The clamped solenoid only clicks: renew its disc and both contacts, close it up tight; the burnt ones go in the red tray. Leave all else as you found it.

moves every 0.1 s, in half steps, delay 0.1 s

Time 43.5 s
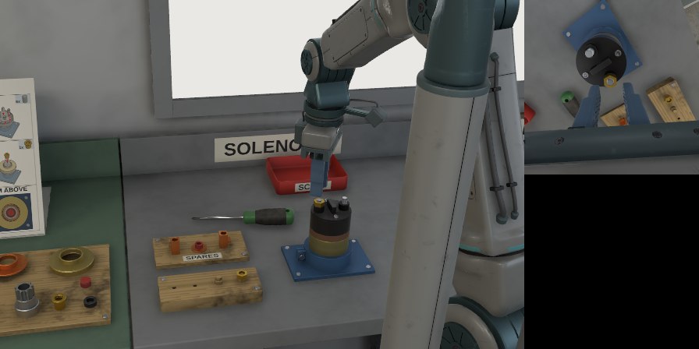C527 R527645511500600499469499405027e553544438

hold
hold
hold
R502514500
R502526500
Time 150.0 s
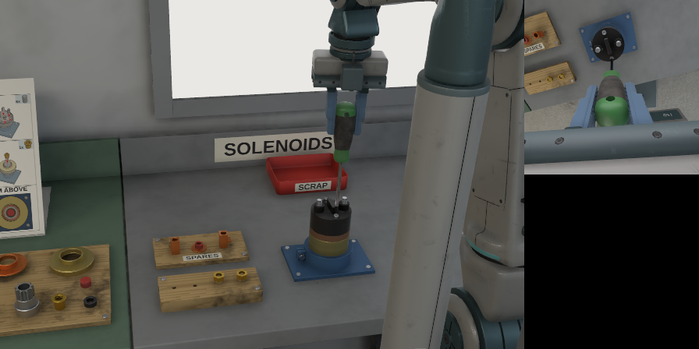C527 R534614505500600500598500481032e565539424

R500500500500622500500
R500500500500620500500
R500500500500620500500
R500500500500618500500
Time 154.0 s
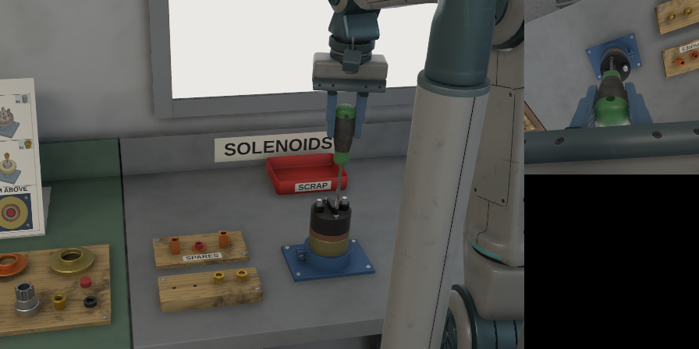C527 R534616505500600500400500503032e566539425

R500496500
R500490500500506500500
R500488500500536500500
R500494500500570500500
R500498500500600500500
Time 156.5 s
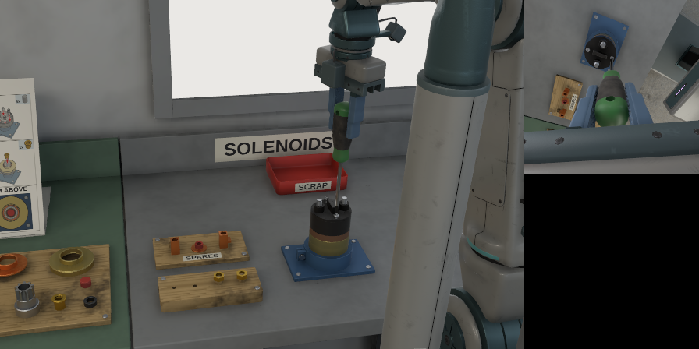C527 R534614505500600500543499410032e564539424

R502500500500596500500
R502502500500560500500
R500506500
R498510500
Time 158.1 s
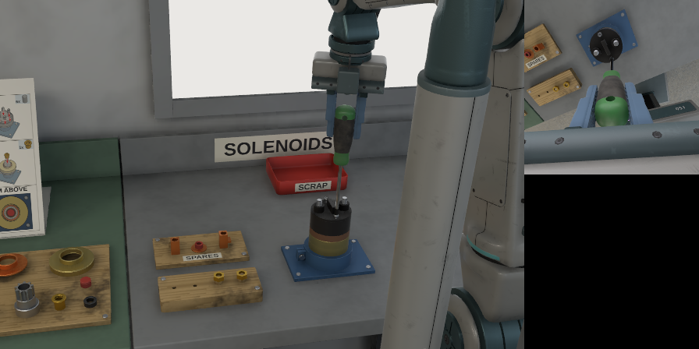C527 R534616505500600500599500517032e565539425

R500504500500378500500
R500504500500378500500
R500504500500378500500
R500504500500378500500
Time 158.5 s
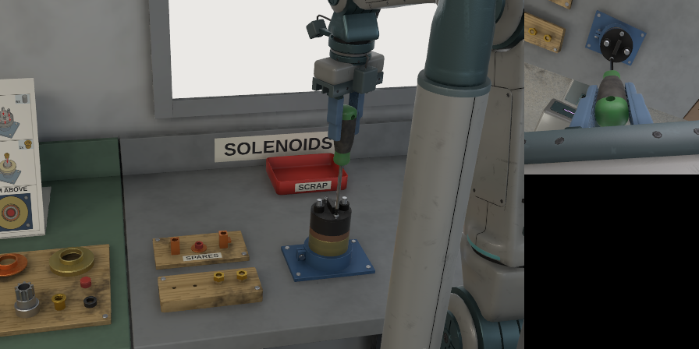C527 R534616505500600500563500578032e565539425

R500504500500378500500
R500504500500378500500
R500504500500378500500
R500504500500378500500
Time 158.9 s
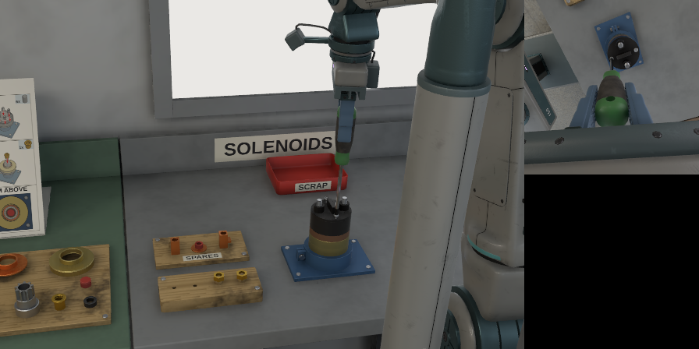C527 R534616505500600500475500597032e565539425

R500504500500378500500
R500504500500378500500
R500504500500378500500
R500504500500386500500
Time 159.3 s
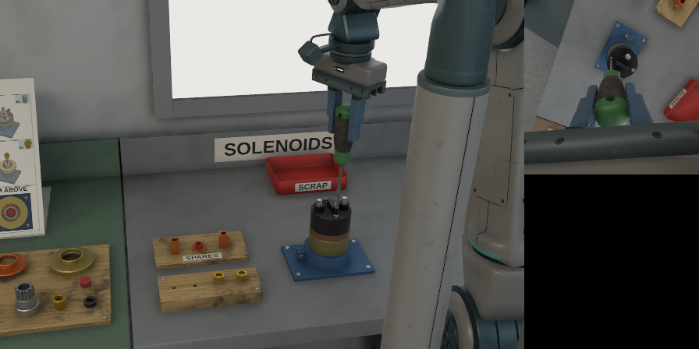C527 R534616505500600500417500556032e566539425

R500504500500402500500
R500504500500440500500
R500504500500474500500
hold
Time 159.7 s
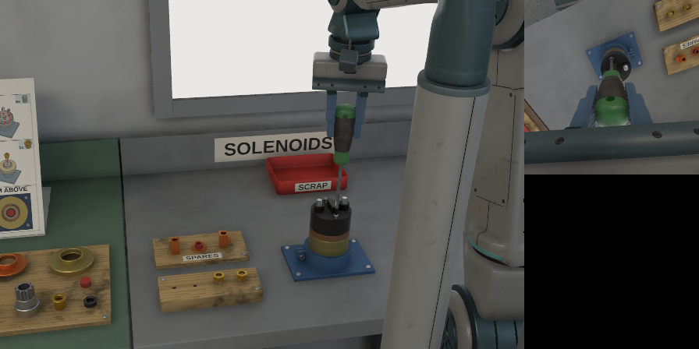C527 R534616505500600500400500503032e566539425

hold
R500496500
R500490500498506500500
R500488500498536500500
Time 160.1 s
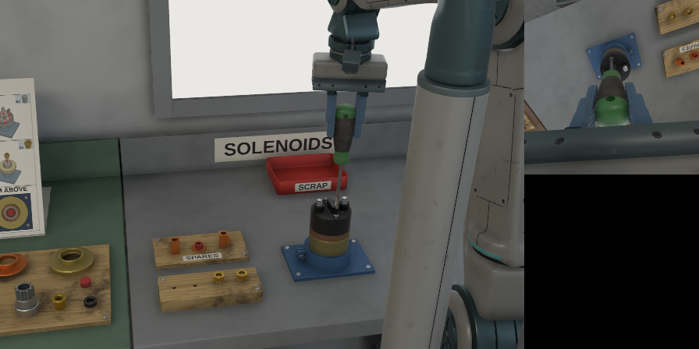C527 R534615505500600500400500503032e566539425

R502494502500572500500
R500498500500600500500
R500500500500612500500
R500498500500618500500
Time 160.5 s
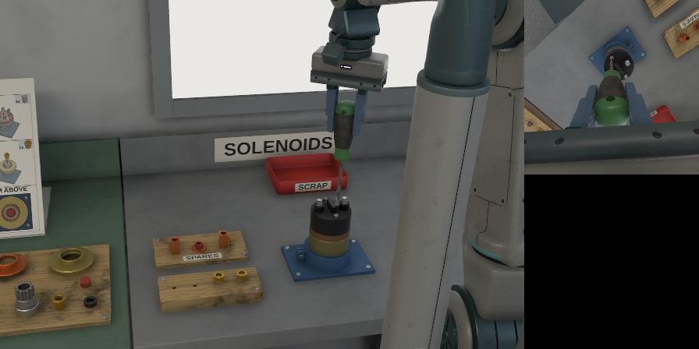C527 R534614505500600499420500560032e565539425

R502500500500620500500
R500500500500620500500
R500500500500620500500
R500498500500620500500
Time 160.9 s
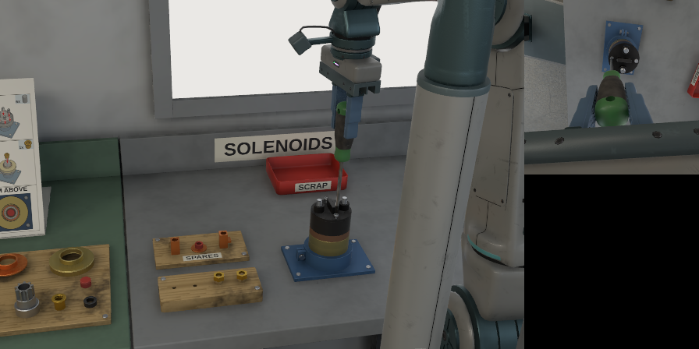C527 R534614505500600500480500598032e565539425

R500498500500620500500
R500500500500620500500
R500500500500620500500
R500500500500620500500
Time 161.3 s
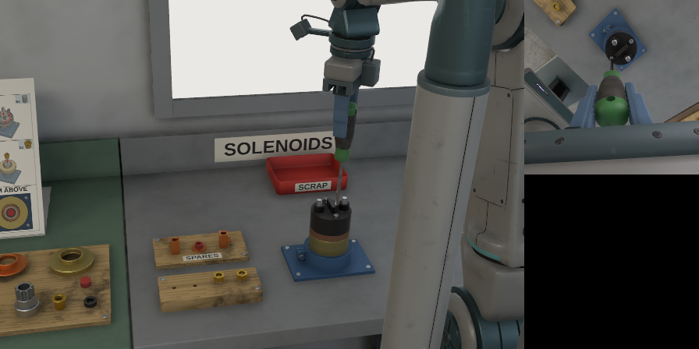C527 R534614505500600500567500574032e565539424

R500498500500620500500
R500500500500620502500
R500500500500620502500
R502500500500620500500
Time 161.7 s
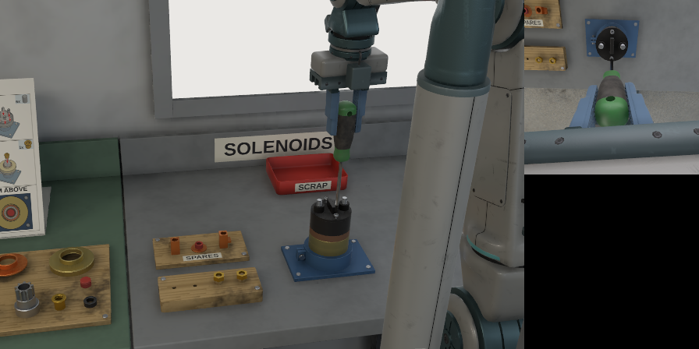C527 R534614505500600500600500501032e565539424

R500498500500620500500
R500500500500620500500
R500500500500620502500
R502500500500620502500
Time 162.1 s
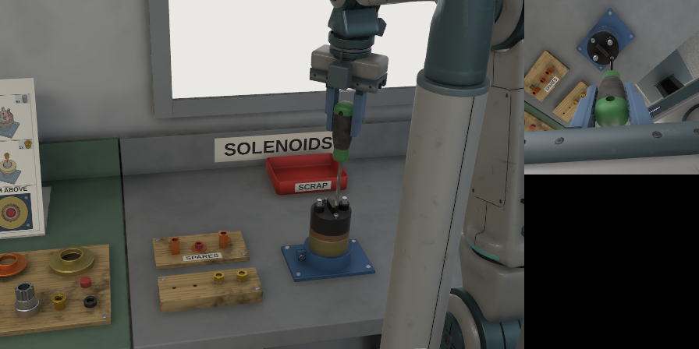C527 R534614505500600500576500435032e564539424

R500500500500620500500
R500498500500610500500
R500500500500596500500
R500502500500560500500
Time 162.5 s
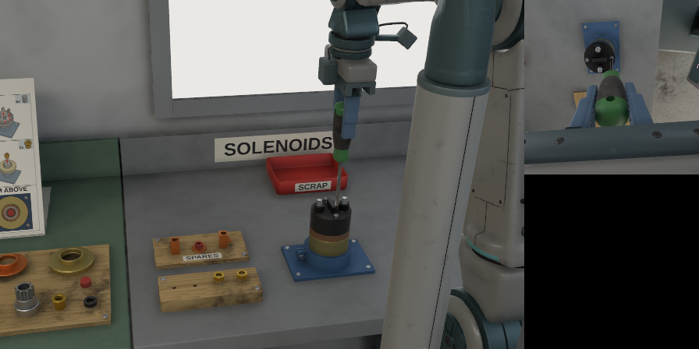C527 R534614505500600500507500400032e564539424

R500506498
R500510500
R500510500500494500500
R500506500500464500500
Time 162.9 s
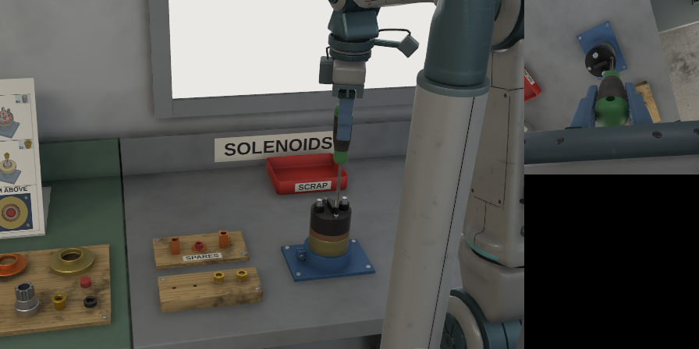C527 R534616505500600500489500401032e564539424

R500504500500430500500
R500504500500400500500
R500504500500386500500
R500504500500380500500
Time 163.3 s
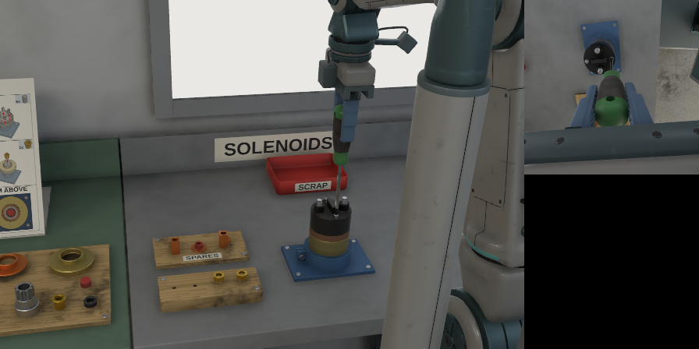C527 R534616505500600500538500408032e564539424

R500504500500378500500
R500504500500378500500
R500504500500378500500
R500504500500378500500
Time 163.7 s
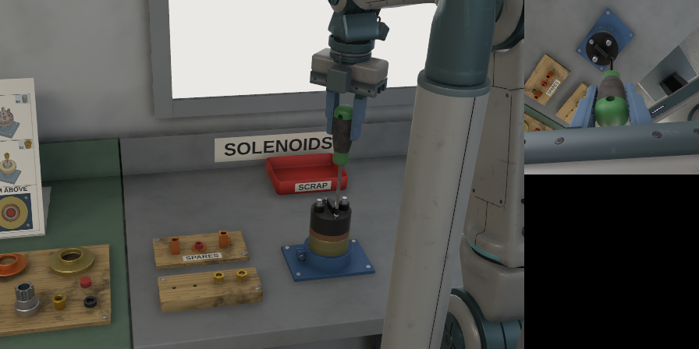C527 R534616505500600500594500465032e565539424

R500504500500378500500
R500504500500378500500
R500504500500378500500
R500504500500378500500
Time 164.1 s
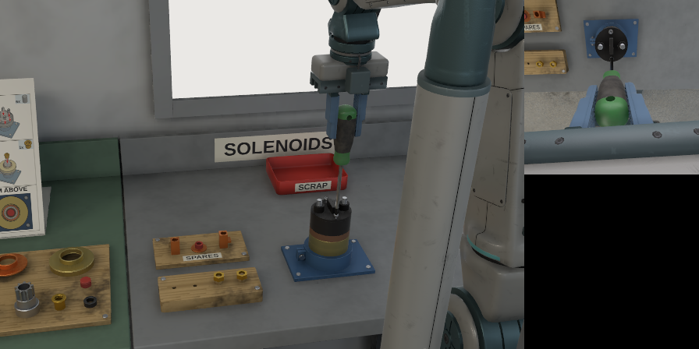C527 R534616505500600500589500546032e565539424

R500504500500378500500
R500504500500378500500
R500504500500378500500
R500504500500378500500
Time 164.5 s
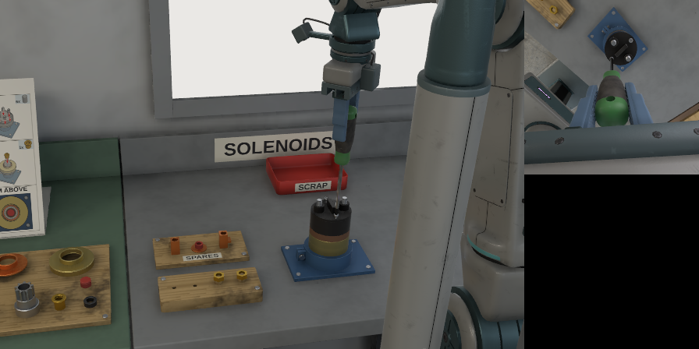C527 R534616505500600500526500597032e565539425

R500504500500378500500
R500504500500378500500
R500504500500376500500
R500504500500376500500
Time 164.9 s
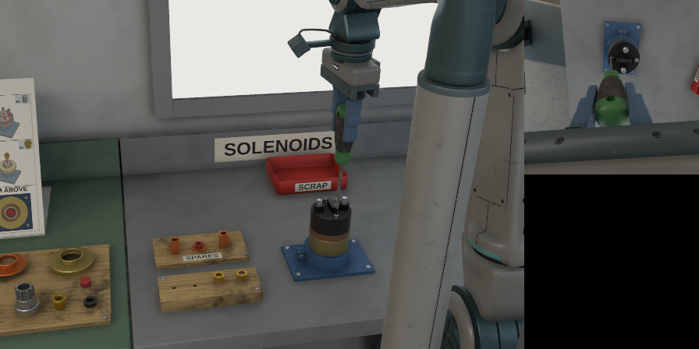C527 R534616505500600500446500584032e565539425

R500504500500380500500
R500504500500388500500
R500504500500404500500
R500504500500438500500
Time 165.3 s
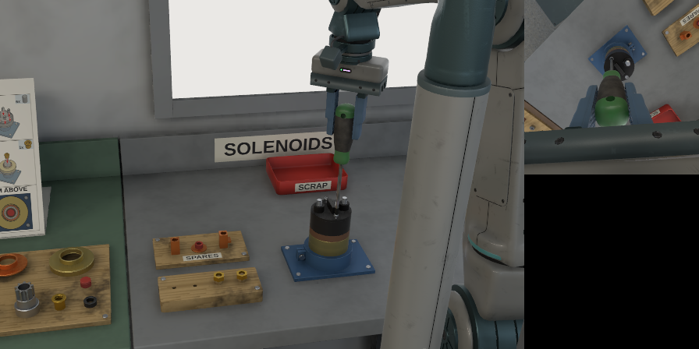C527 R534616505500600500402500521032e566539425

hold
hold
hold
R500496500
R500490500500506500500
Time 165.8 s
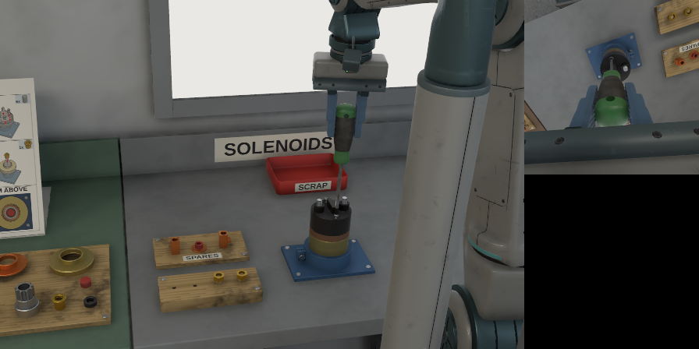C527 R534616505500600500400500503032e566539425

R500488500500536500500
R500494500500570500500
R500498500500598500500
R500500500500612500500
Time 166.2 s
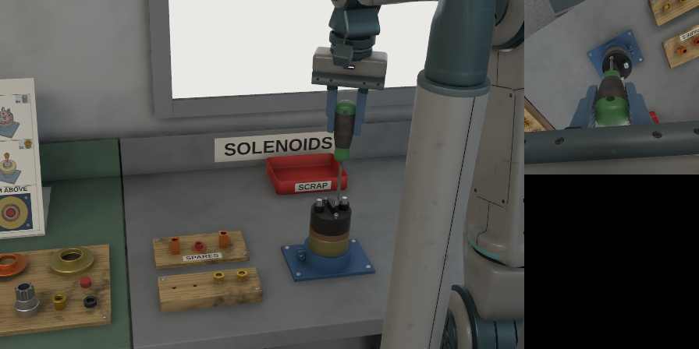C527 R534614505500600500406500534032e566539425

R500498500500618500500
R500500500500620500500
R500500500500620500500
R500500500500620500500
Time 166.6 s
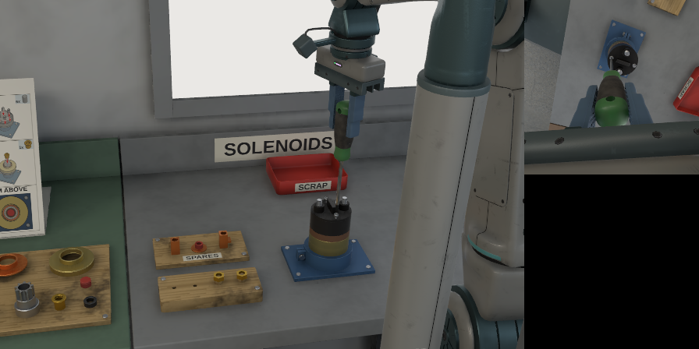C527 R534614505501600500460500592032e565539424

R500498500500620502500
R500500500500620502500
R500500500498620500500
R500500500498620500500
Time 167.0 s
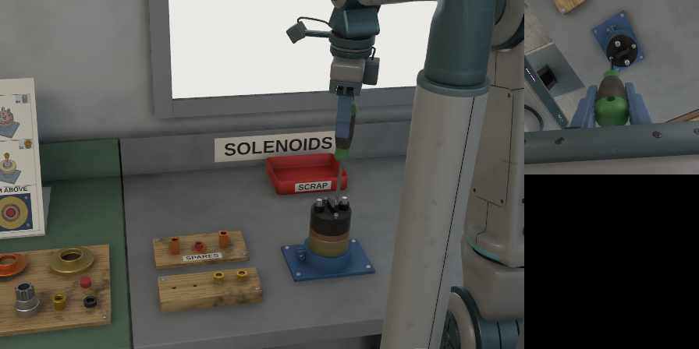C527 R534614505500600500540500591032e565539424

R500500500500620500500
R502498498500622500500
R500498498500622500500
R500500502500620500500
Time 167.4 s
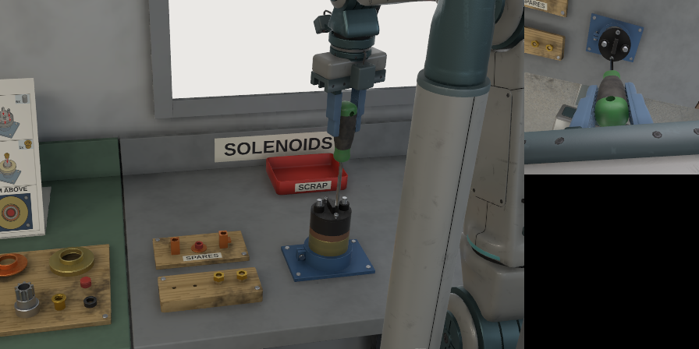C527 R534614505500600500595500531032e565539424

R500500502500620500500
R500500500500620500500
R500498498500620500500
R500500500500620500500
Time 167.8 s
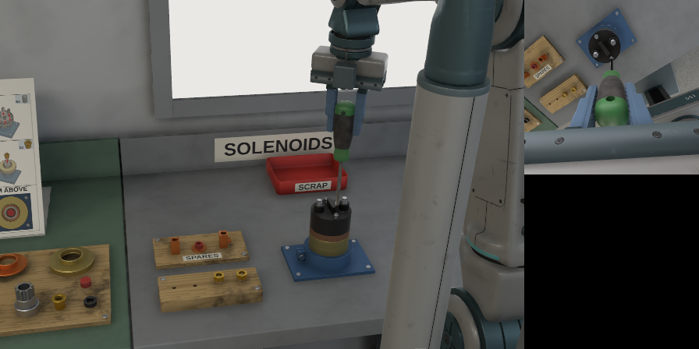C527 R534614505500600500587499451032e564539424

R502498500500620502500
R500500500500618502500
R500500500500610500500
R500500500500596500500
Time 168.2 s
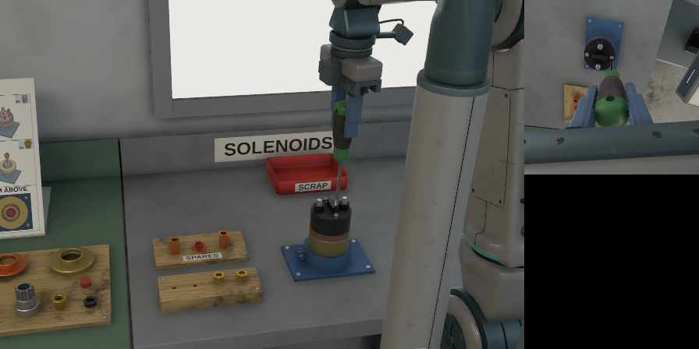C527 R534614505500600500524500403032e564539424

R500502500500560500500
R500506498
R500510500500504500500
R500510502500494500500
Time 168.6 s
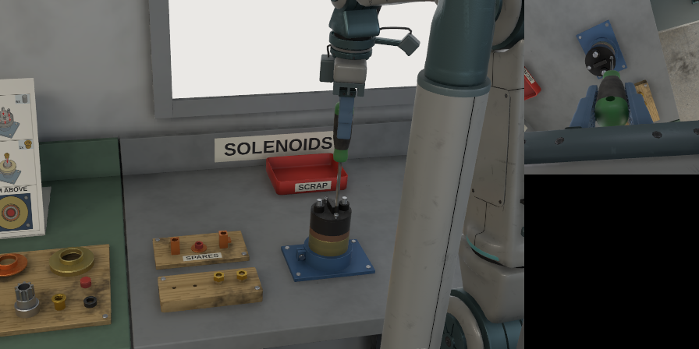C527 R534615505500600500489500401032e564539424

R500506500500466500500
R500504500500432500500
R500504500500404500500
R500504500500388500500
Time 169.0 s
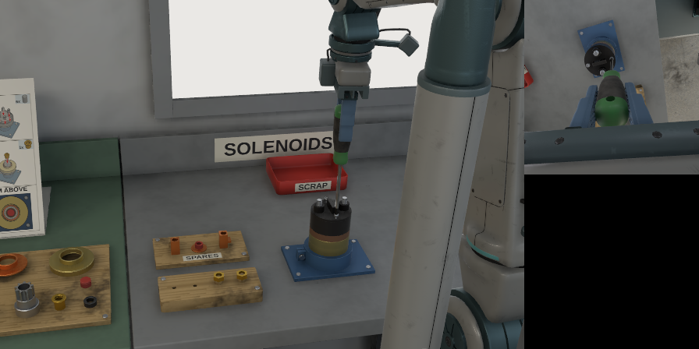C527 R534616505500600500518500402032e564539424

R500504500500380500500
R500504500500378500500
R500504500500378500500
R500504500500378500500
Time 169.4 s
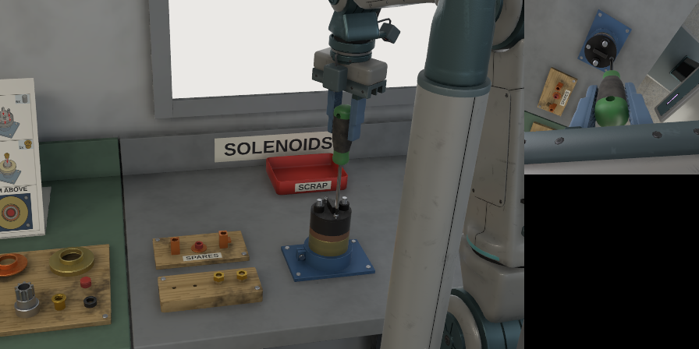C527 R534616505500600500584500445032e565539424

R500504500500378500500
R500504500500378500500
R500504500500376500500
R500504500500376500500
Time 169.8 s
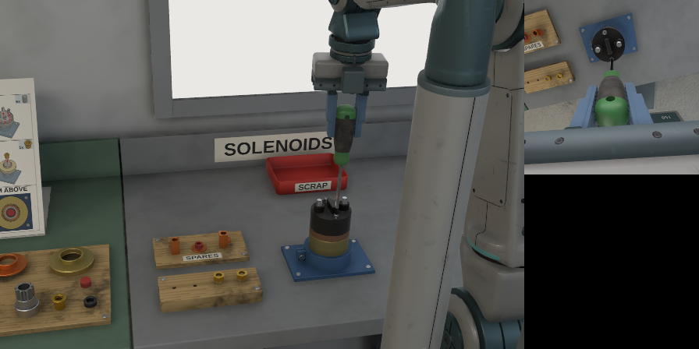C527 R534616505500600500597500525032e565539425

R500504500500378500500
R500504500500378500500
R500504500500378500500
R500504500500378500500
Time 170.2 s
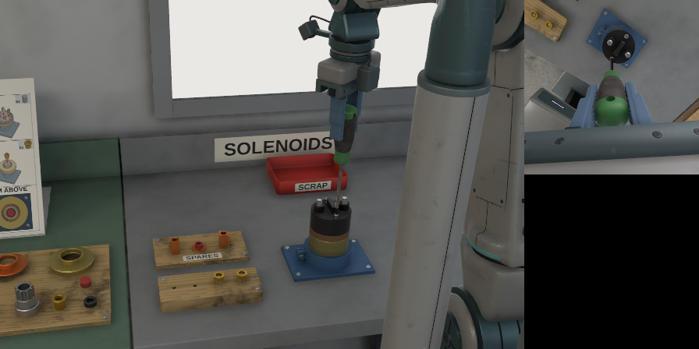C527 R534615505500600500537500593032e565539425

R500504500500378500500
R500504500500380500500
R500504500500390500500
R500504500500406500500
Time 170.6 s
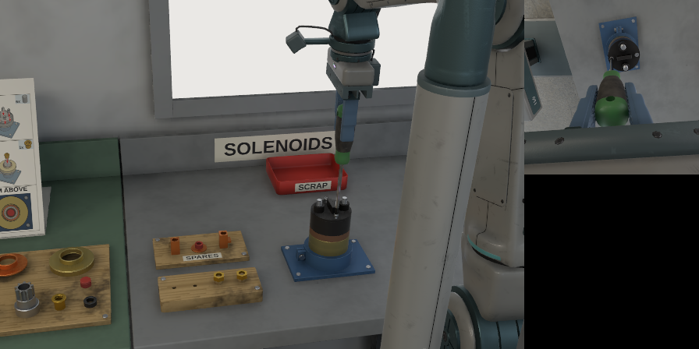C527 R534615505500600500459500591032e565539425

R500504500500442500500
R500504500500474500500
hold
hold
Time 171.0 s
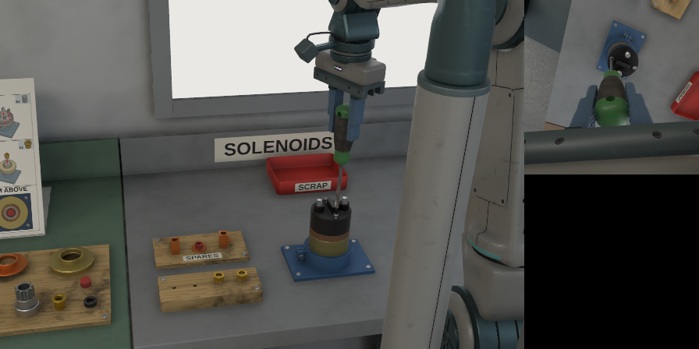C527 R534615505500600500437500578032e565539425

R500492500
R500476502
R496458503500502502500
R491454507500506502500
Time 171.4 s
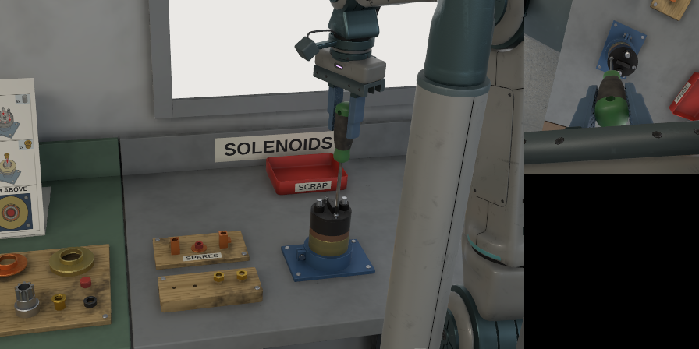C527 R533611505500600500437500578032e565539424

R469470523499512506500
R446494542497518510500e496512555
R424518560498524514500
R415532567498530516500
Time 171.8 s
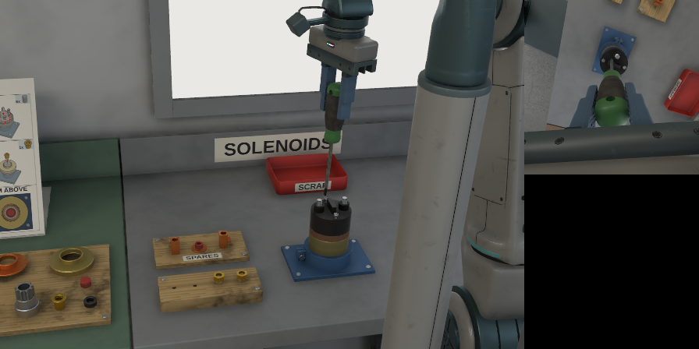C527 R526608511495600499445498583032e565541433

R409544568499530518500
R407550566497532519500
R411556566497532519500
R415560565495532519500
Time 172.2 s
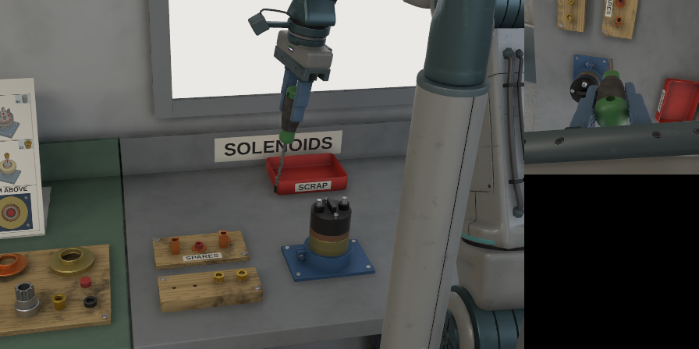C527 R508617524484599499464495593032e560548450

R418566563495530519500
R422572560492530517500
R423576556492530517500
R429580553492530517500
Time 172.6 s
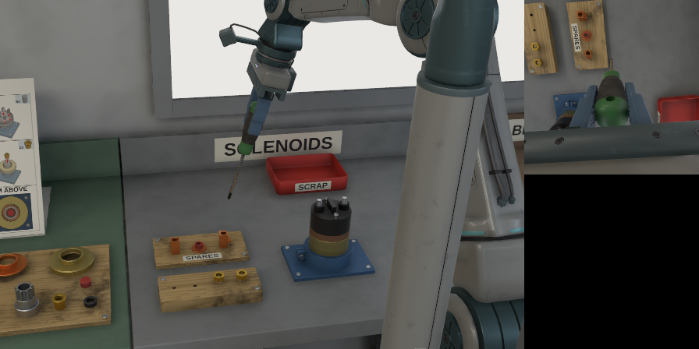C527 R492630536472596499485496599032e553558465

R446574542494526515500
R462562530496518511500
R480544515497510507500
R493530505
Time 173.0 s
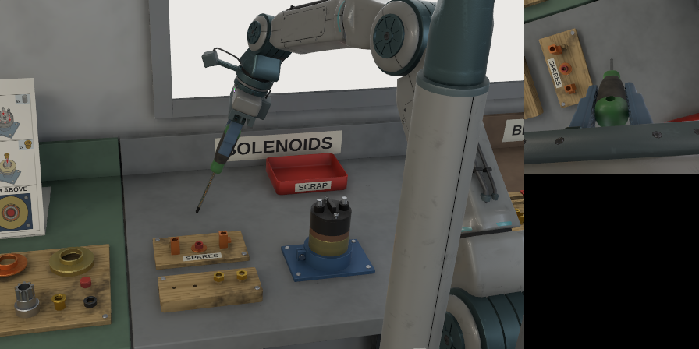C527 R481645544463593500501500600032e550566473

R500514502
hold
R500500500
hold
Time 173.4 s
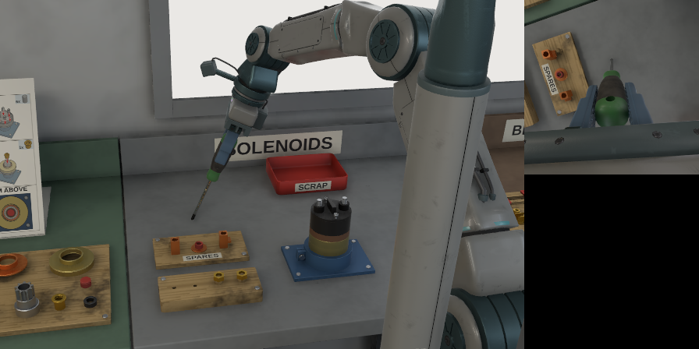C527 R481647544463593500502501600032e550567474

hold
hold
R508504499500500500507
R516510500501500496500
R538522498501500490500
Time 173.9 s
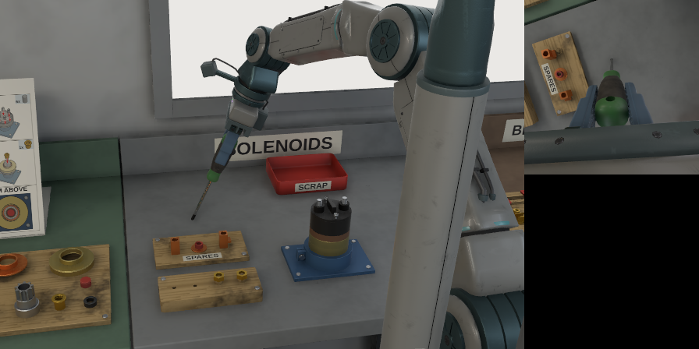C527 R483648544463593501502500600032e550567473

R555534500500500484500
R564546499499500480500
R567552500499500478500
R563558499499500478500
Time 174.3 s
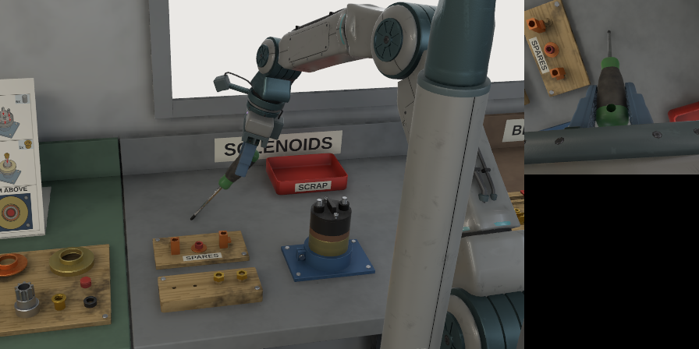C527 R494656544474597500502500600032e551566474

R557564500501500478500
R548570497501500478500
R540572498499500478500
R532574499499500480500
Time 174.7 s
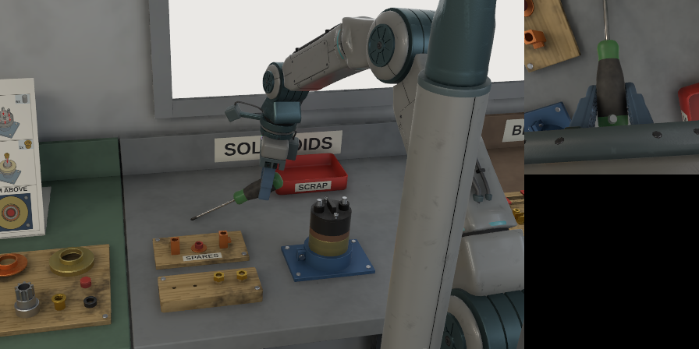C527 R505669544489599500502500600032e549569476

R526572500499500482500
R516558500502500484500
R508538501500500488500
R504518499
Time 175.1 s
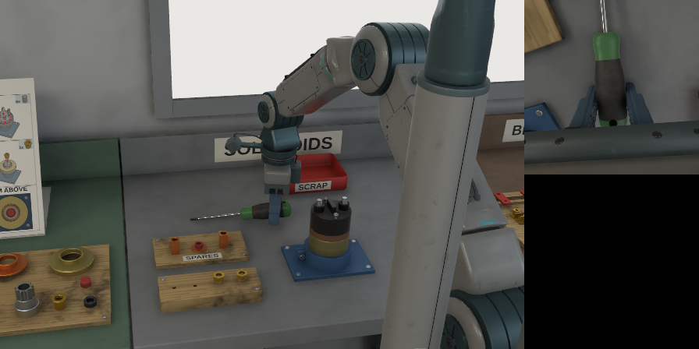C527 R508682544500600500502500600032e544575479

hold
R502500500
hold
hold
R500498500500500500516
